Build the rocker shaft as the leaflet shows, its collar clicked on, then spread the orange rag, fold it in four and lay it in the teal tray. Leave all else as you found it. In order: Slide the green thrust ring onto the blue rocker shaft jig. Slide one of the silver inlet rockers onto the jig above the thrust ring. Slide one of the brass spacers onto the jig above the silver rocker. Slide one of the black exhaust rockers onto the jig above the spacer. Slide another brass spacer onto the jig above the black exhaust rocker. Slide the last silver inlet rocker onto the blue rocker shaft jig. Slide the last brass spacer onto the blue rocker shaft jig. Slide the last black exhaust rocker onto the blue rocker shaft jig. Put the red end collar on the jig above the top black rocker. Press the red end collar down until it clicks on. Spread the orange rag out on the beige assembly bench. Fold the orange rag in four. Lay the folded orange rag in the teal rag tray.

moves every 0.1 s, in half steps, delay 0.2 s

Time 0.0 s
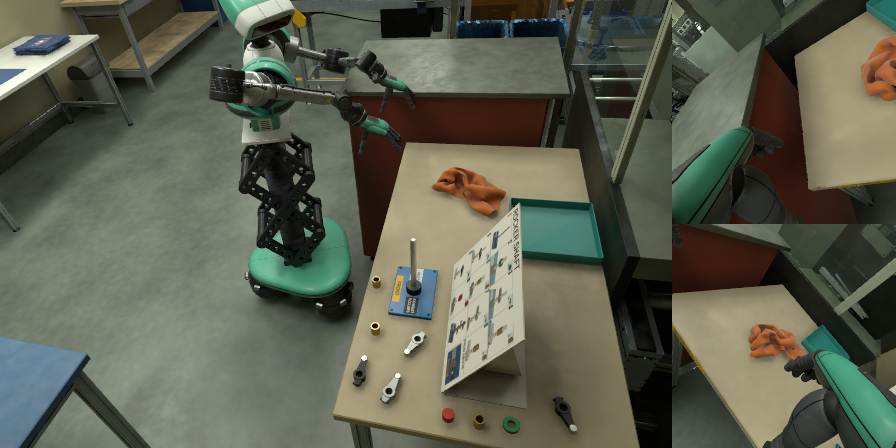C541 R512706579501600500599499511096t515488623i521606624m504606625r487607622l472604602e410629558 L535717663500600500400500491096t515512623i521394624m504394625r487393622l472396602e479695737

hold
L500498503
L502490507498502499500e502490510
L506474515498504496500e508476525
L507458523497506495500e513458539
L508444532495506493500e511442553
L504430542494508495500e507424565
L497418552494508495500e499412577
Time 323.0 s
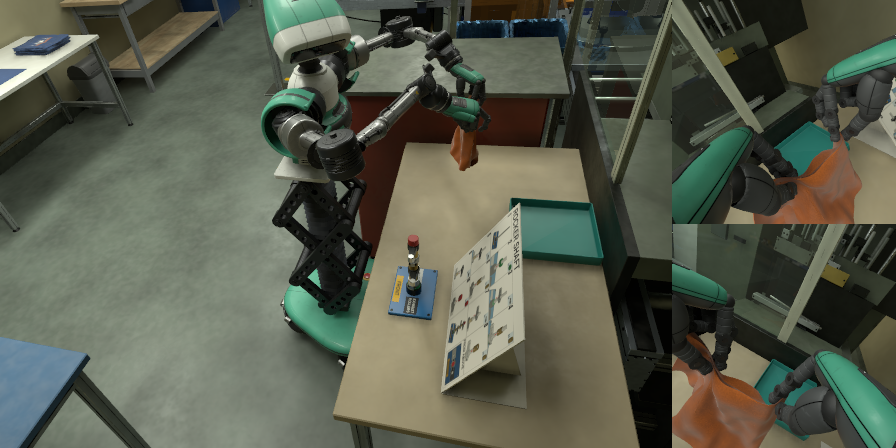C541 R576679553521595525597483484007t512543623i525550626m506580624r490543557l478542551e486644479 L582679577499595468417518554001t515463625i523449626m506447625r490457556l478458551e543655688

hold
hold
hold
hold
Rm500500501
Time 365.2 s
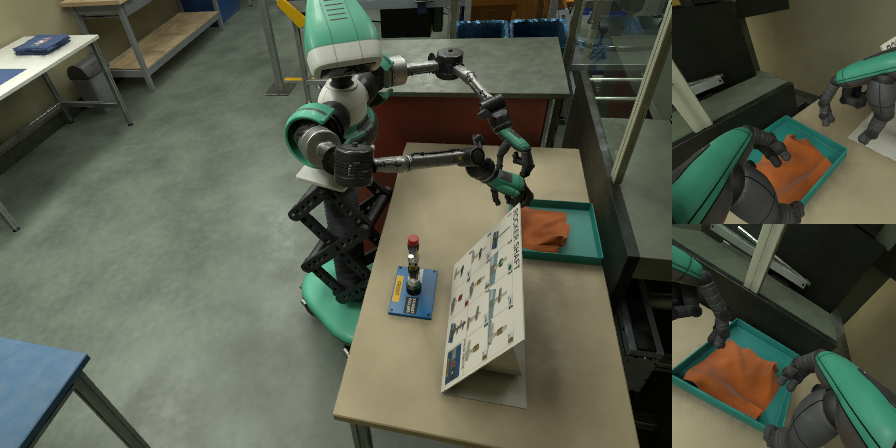C541 R600719518516598512596487475049t515515624i523579626m506579625r490540566l479539560e490658489 L608719550481589459424513563050t515485624i524421626m506420625r490460566l479461559e584680670

L494486501
hold
R501500498
hold
hold
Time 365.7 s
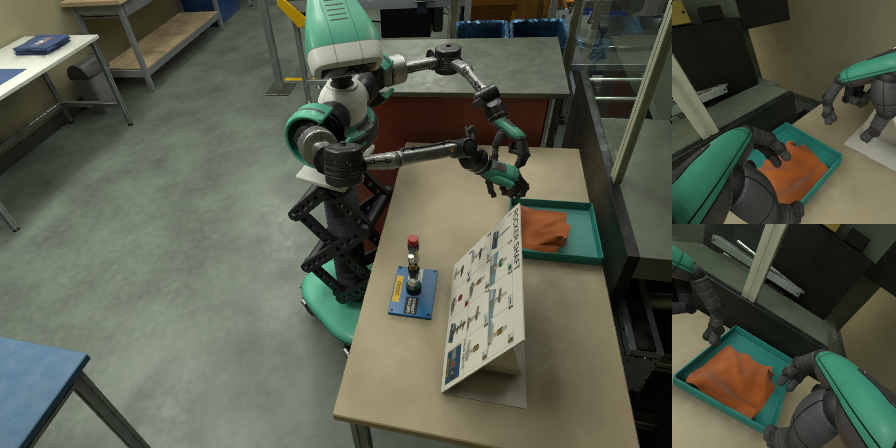C541 R598715518517598512596486475049t515515624i523579626m506579625r490540566l479539560e487656488 L606714551481589458423514563050t515485624i524421626m506420625r490460566l479461559e583679672

hold
hold
hold
hold
hold
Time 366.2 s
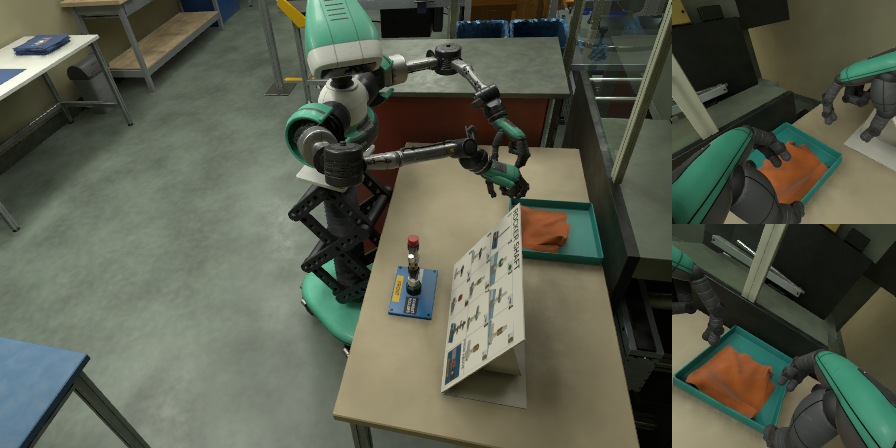C541 R597714518517598512596486475049t515515624i523579626m506579625r490540566l479539560e487656488 L606714551481589458424514563050t515485624i524421626m506420625r490460566l479461559e583679672

hold
hold
hold
hold
hold
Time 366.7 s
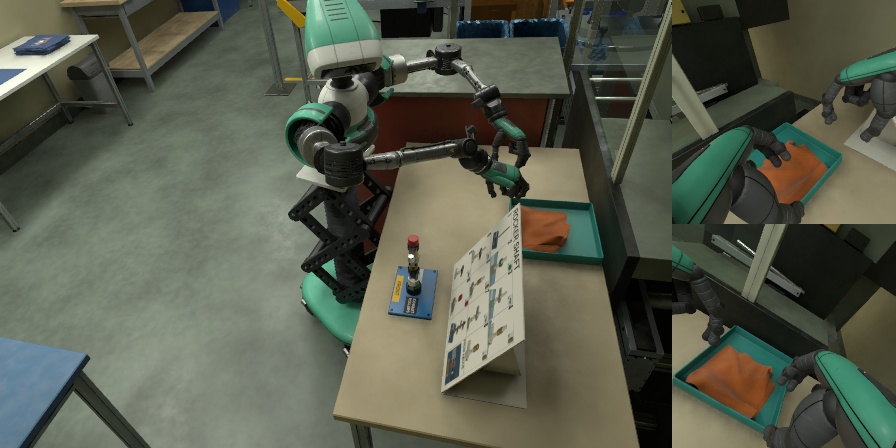C541 R597714518517598512596486475049t515515624i523579626m506579625r490540566l479539560e487656488 L606714551481589458424514563050t515485624i524421626m506420625r490460566l479461559e583679672

done
